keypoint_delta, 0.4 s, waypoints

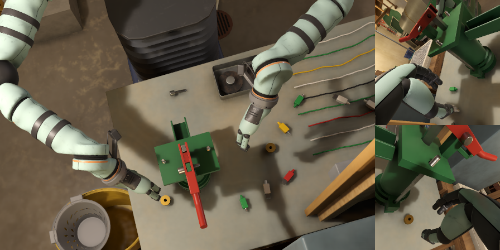R -214 1158 223, -1 100 -1, 87 0 -49, 41, tips 12 12 104, 20 67 105, 5 67 105. L 48 1122 342, 6 99 -12, 48 8 87, 41, tips 12 -12 105, 20 -66 106, 6 -67 105. Base. Camera 1303, -9 94 32, 100 9 0

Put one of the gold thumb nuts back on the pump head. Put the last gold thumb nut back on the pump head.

R530591496500501500499501499t500500500i500500500m500500500 L558595503465499537512506513t500501500i500500500m500500500 B500500500
